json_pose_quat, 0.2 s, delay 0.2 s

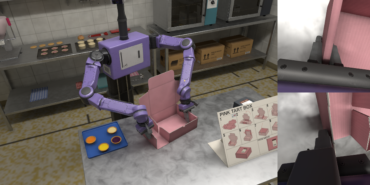R 566 -213 905, 2 23 -97, 5 97 23, 0. L 577 121 863, 29 -2 -96, -6 -100 0, 13. Base. Camera 1355 -784 1838, -70 47 -54, 59 81 -7
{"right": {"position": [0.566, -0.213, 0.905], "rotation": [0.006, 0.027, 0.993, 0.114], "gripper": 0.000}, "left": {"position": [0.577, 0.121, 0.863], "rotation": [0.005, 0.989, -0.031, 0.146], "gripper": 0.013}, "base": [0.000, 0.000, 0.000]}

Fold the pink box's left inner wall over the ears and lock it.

{"right": {"position": [0.573, -0.216, 0.864], "rotation": [0.004, 0.019, 0.969, 0.245]}, "left": {"position": [0.583, 0.123, 0.851], "rotation": [0.007, 0.985, -0.034, 0.168], "gripper": 0.007}, "base": [0.000, 0.000, -0.001]}
